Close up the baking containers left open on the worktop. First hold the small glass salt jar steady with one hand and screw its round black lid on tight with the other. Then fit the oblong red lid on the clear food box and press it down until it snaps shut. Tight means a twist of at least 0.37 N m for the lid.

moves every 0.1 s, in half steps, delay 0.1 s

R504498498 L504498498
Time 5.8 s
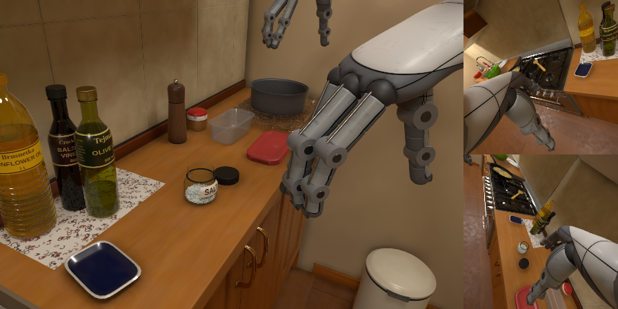C526 R536526435500600500406500467103t509490633i525612635m507613635r489613631e640482481 L530536319500600500594500533104t509510633i525388635m506387635r489387631e604496255

R490508492500496500500t501503501i500497501m500496500r500496500
R466524479500490500500t501507501i500493501m500493500r500493500
R444542469500486500500t502510500i500490500m500490500r500490500
R431552463500484500500t502511500i500490500m500489500r500489500
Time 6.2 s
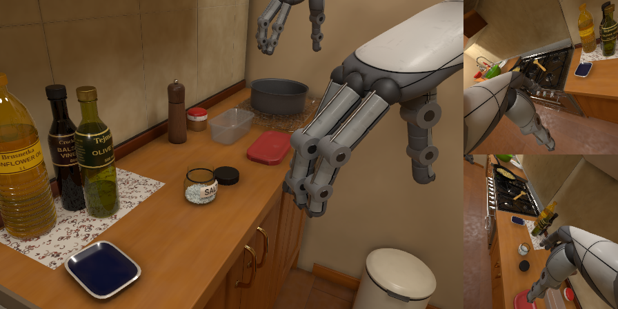C526 R531530432501600500407500462096t509495634i525607636m506608635r489608631e634485482 L531536319500600500594500533104t509510633i525388635m506387635r489387631e604496255

R427554461500482502500t501508499i500492499m500495500r500495500
R427554463500482502500t500503500i500497500m500495500r500495500e360674514
R429554461500482502500t500501500i500501500m500499500r500497500e372658488
R429554455500482502500t500507500i500498500m500496500
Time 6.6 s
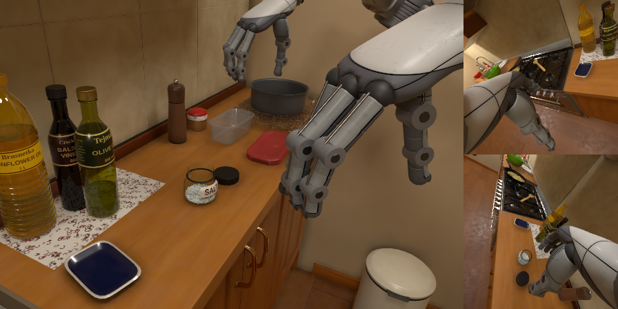C526 R514542424501600499413500451078t511504634i525598636m506599635r489599631e608512488 L530536319500600500594500533104t509510633i525388635m506387635r489387631e604496256

R433558455502482502500t500501500i500498500m500499500
R437564459502480502500t500504500m500498500 L504498496
R444568467500480502500t500498500
R452574473500480502500t500498500
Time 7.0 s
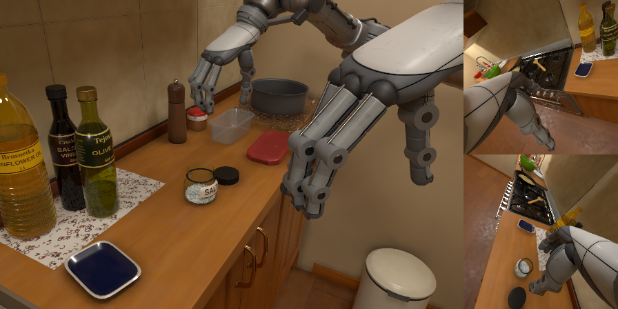C526 R499556415501600500421501439073t511507634i525597636m506597635r489597631e588533480 L530536318500600500594500533104t509510633i525388635m506387635r489387631e604496255

R464572479500482502500
R474568486502484502500
R480560488500484502500
R486552490500484502500
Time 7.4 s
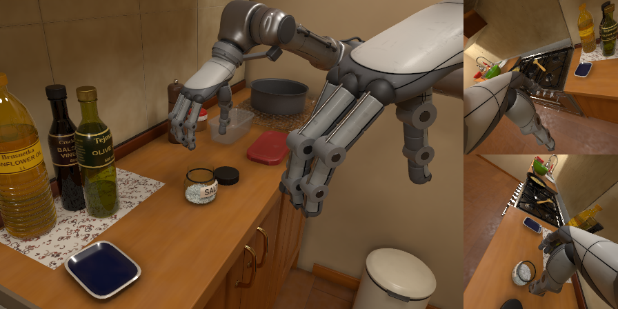C526 R491572412501600500430501429075t511505634i525597636m506597635r489597631e581544473 L530536319500600500594500533104t509510633i525388635m506387635r489387631e604496256

R492534494500490502500
R498512496500496502500
L504498498
hold
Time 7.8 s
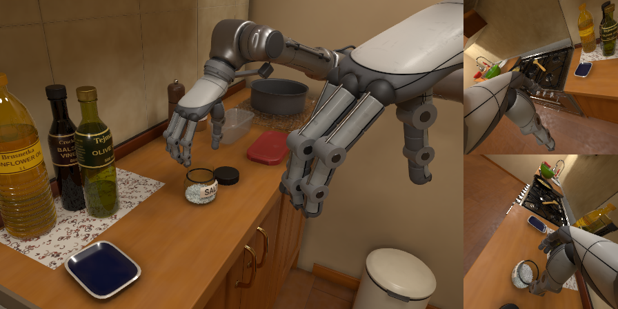C526 R488578410500600500435500424075t511505634i525597636m506597635r489597631e579548471 L530536319500600500594500533104t509510633i525388635m506387635r489387631e604496255

R504496500
hold
hold
R506494500
hold
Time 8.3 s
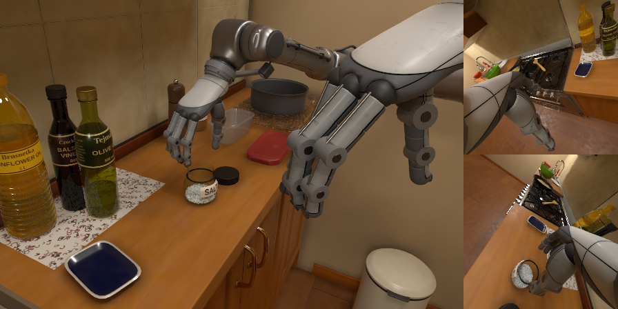C526 R489578411500600500435500424075t511505634i525597636m506597635r489597631e579548471 L530536319500600500594500533104t509510633i525388635m506387635r489387631e604496255

hold
hold
R502500498t500501500
R502516496t501504500i500497500m500496500r500496500
R504534496t501505500i500496500m500495500r500495500
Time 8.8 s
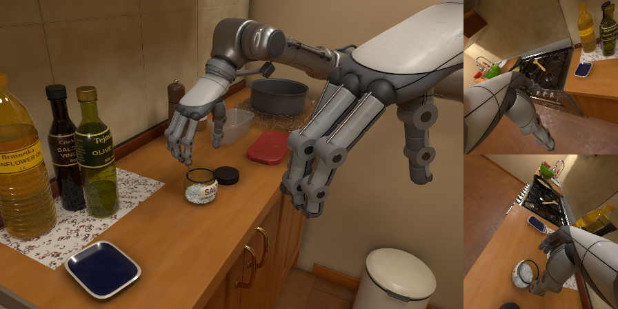C526 R489578411500600500435500424075t511505634i525597636m506597635r489597631e579548472 L530536319500600500594500533104t509510633i525388635m506387635r489387631e604496255

R504540498t501505500i500496500m500495500r500495500
R502536500t501505500i500496500m500495500r500495500
R502526498t501505500i500496500m500495500r500495500
R504518498t501504500i500496500m500495500r500495500
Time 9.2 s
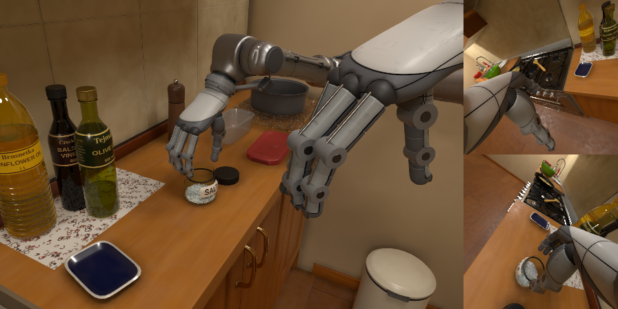C526 R489586410500600500435500424064t512511634i525592636m506591635r489592631e580552472 L530536319500600500594500533104t509510633i525388635m506387635r489387631e604496255

Rt501504500i500495500m500495500r500495500
Rt501504500i500495500m500495500r500495500
Ri500495500m500495500r500495500
Rt500499500i500495500m500495500r500495500 L502500502502500502500
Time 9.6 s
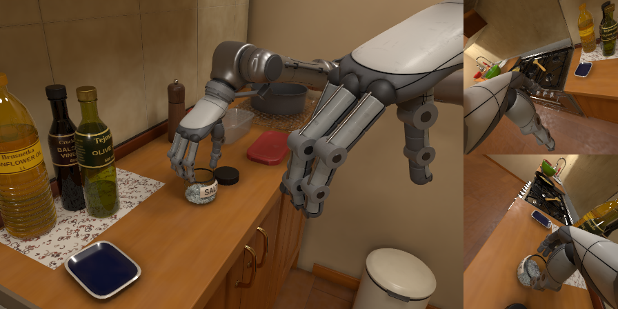C526 R489589410500600500435500424054t513515634i525586636m506585635r489585631e580553472 L530536319500600500594500533104t509510633i525388635m506387635r489387631e604496255

Ri500495500m500500499r500495500 L494516520512500504500
Ri500495500m500501500r500495500 L483532542522500506500
Ri500495500r500495500 L473546558530502510500
Ri500494500r500495500 L471552568534502513500
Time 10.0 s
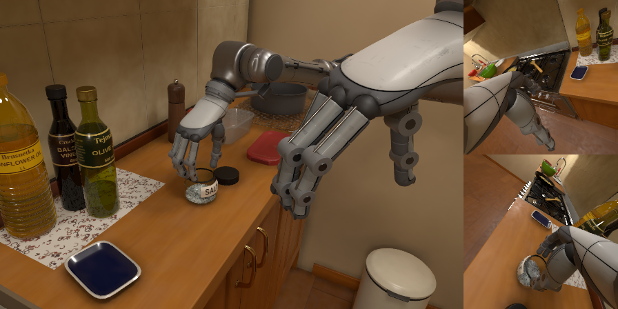C526 R489589410500600500435500424052t513514634i525580636m506584635r489579631e580553472 L528540324498600508594499533104t509510633i525388635m506387635r489387631e602500256

Rt501508499i500496499m500498499r500499500 L471554570538502513500
R504494498t502523497i499490497m500494498 L471556572538502513500
R506478496502494500500t503536492i498483495m500490497r500501500 L469556572538502515500
R510460490500486500500t503537490i498479494m500490497 L469556572540500515500
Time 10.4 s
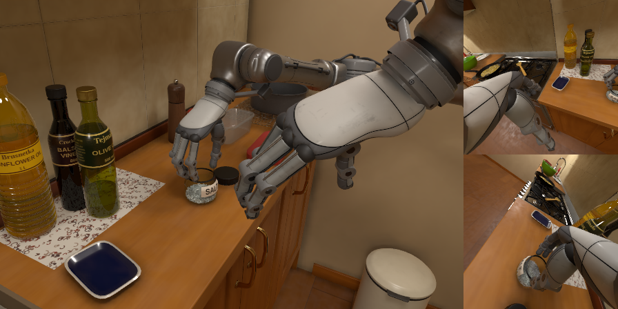C526 R489589410500600500435500424048t513516634i525579635m506583635r489576631e580553472 L521552340490594533595499531104t509510633i525388635m506387635r489387631e597513257

R522450474500482500500t503537490i498476494m500487497r500499500 L471558572540502515500
R535452461500482500500t503536490r500497500 L471560572540502515500
R541468451500480500500t503536490 L473566566540500515500
R543490447500480500500t503537489 L475572562540500513500
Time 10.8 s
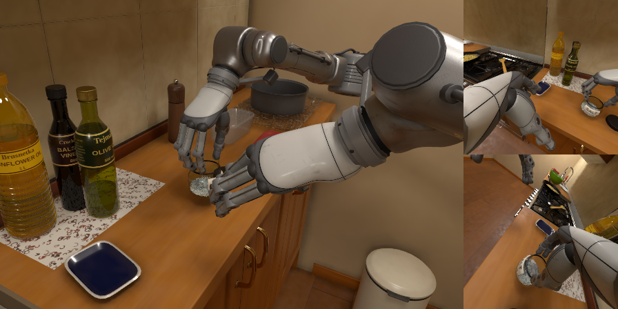C526 R493580405500600500444500417046t513518634i526578636m507582635r489576632e579550471 L513564357483579558595499530104t509510633i525388635m506387635r489387631e594530261

R539512453500480500500t503537489r500494498 L479576556538502513500e500610526
R531526464500480500500t503537489 L485578548536502515500e508614524
R522532476500480498500t503537489i497477493 L489576536532500512500e512606526
R514532486498480498500t503537489r500496499 L494570528528500510500
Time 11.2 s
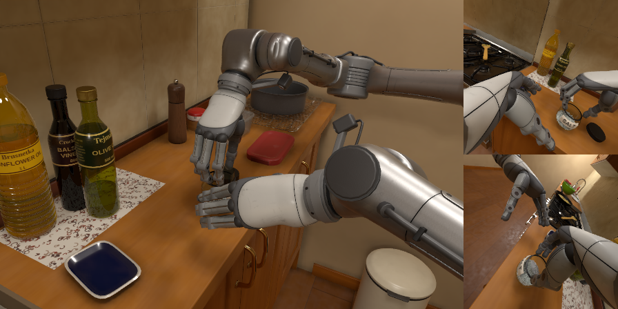C526 R500582396500600501458500409045t513518634i526578636m507582635r489574631e578552470 L507580370478559578596499528104t509510633i525388635m506387635r489387631e593552266

R510526492498482500500t503537489 L498562522526500508500
R506518496500486500500t503537489 L500550518522500508500
R504506496500492500500t503537489 L502528510
Rt503537489
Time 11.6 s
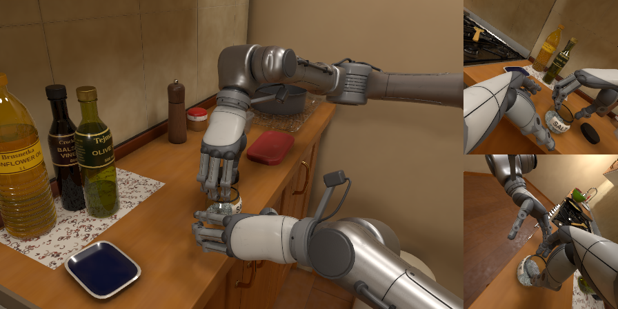C526 R502589394500600500470500405045t513518634i526578635m507582635r489574631e577555468 L506593376475542587596500527104t509510633i525388635m506387635r489387631e597569271

R504500498t503538489 L502498498
Rt503538489 L502498498
Rt503538489
Rt502529493i498483496m500491498r500497500
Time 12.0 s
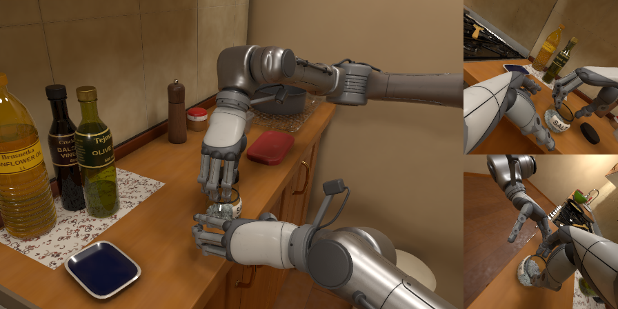C526 R502589394500600500471500404045t513518634i525578635m507582635r489574631e577556468 L506594376475541588596500528104t509510633i525388635m506387635r489387631e597571272

Rt500510499i499494499m500497500r500499500
R502498498t500499500i500501500m500501500r500501500
hold
Ri500501500m500501500r500501500
Rt500501500i500501500m500501500r500502500
R502496500t500498500i500503500m500503500r500504500
R502482500t499495500i500509500m500507500r500509500
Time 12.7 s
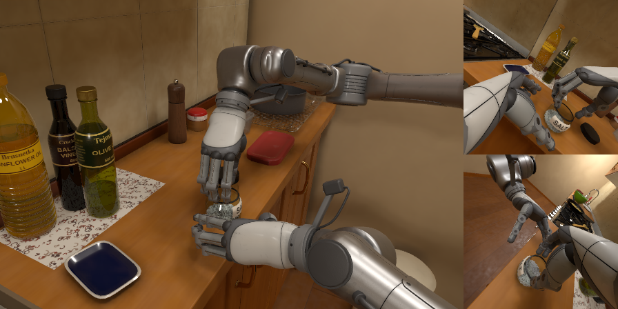C526 R502589393500600500471500404050t513515634i526580636m507583635r488575631e577556468 L506594377475541588596500528104t509510633i525388635m506387635r489387631e597571272

R502466500500498500500t499493500i499511500m500510500r500514500
R504450508500490500500t499493500i499511500m500511500r500515500
R504446520500480500500t499493500i500510500m500511500r500514500
R505460550502474500500t499493500i500509500m500510500r500512500
